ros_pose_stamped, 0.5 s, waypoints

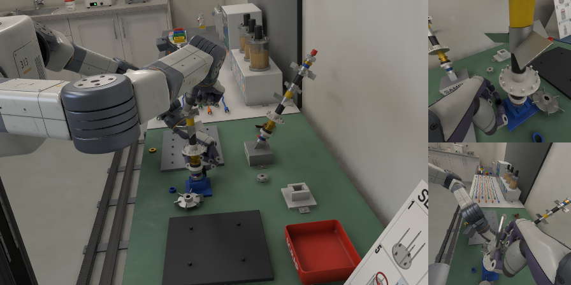R 479 15 232, -39 22 -89, 46 89 2, 14, tips 17 26 107, 17 68 108, 7 43 72, -10 40 62, -21 40 55. L 489 54 32, -8 -45 -89, -98 18 0, 7, tips 18 -31 106, 18 -62 108, 7 -45 62, -11 -43 56, -22 -42 51. Camera 491 -976 612, 3 90 -43, 99 -8 -9
right_pose: {position: {x: 0.4790, y: 0.0151, z: 0.2323}, orientation: {x: -0.229, y: -0.946, z: -0.063, w: 0.222}}
right_gripper: {position: 0.0140}
right_thumb: {thumb_x: 0.0173, thumb_y: 0.0263, thumb_z: 0.1069}
right_index: {index_x: 0.0174, index_y: 0.0675, index_z: 0.1081}
right_middle: {middle_x: 0.0066, middle_y: 0.0430, middle_z: 0.0715}
right_ring: {ring_x: -0.0097, ring_y: 0.0403, ring_z: 0.0620}
right_little: {little_x: -0.0215, little_y: 0.0398, little_z: 0.0549}
left_pose: {position: {x: 0.4893, y: 0.0537, z: 0.0319}, orientation: {x: 0.624, y: -0.746, z: 0.151, w: 0.180}}
left_gripper: {position: 0.0072}
left_thumb: {thumb_x: 0.0178, thumb_y: -0.0314, thumb_z: 0.1061}
left_index: {index_x: 0.0179, index_y: -0.0622, index_z: 0.1076}
left_middle: {middle_x: 0.0065, middle_y: -0.0450, middle_z: 0.0623}
left_ring: {ring_x: -0.0106, ring_y: -0.0426, ring_z: 0.0557}
left_little: {little_x: -0.0221, little_y: -0.0419, little_z: 0.0509}

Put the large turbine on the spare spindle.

right_pose: {position: {x: 0.5081, y: -0.0181, z: 0.2304}, orientation: {x: -0.245, y: -0.942, z: -0.067, w: 0.220}}
right_gripper: {position: 0.0141}
right_thumb: {thumb_x: 0.0174, thumb_y: 0.0265, thumb_z: 0.1068}
right_index: {index_x: 0.0166, index_y: 0.0669, index_z: 0.1080}
right_middle: {middle_x: 0.0066, middle_y: 0.0439, middle_z: 0.0731}
right_ring: {ring_x: -0.0097, ring_y: 0.0403, ring_z: 0.0650}
right_little: {little_x: -0.0218, little_y: 0.0396, little_z: 0.0586}
left_pose: {position: {x: 0.4896, y: 0.0663, z: 0.0996}, orientation: {x: 0.585, y: -0.777, z: 0.141, w: 0.187}}
left_gripper: {position: 0.0000}
left_thumb: {thumb_x: 0.0180, thumb_y: -0.0354, thumb_z: 0.1036}
left_index: {index_x: 0.0189, index_y: -0.0568, index_z: 0.1052}
left_middle: {middle_x: 0.0066, middle_y: -0.0447, middle_z: 0.0625}
left_ring: {ring_x: -0.0108, ring_y: -0.0428, ring_z: 0.0554}
left_little: {little_x: -0.0216, little_y: -0.0415, little_z: 0.0509}
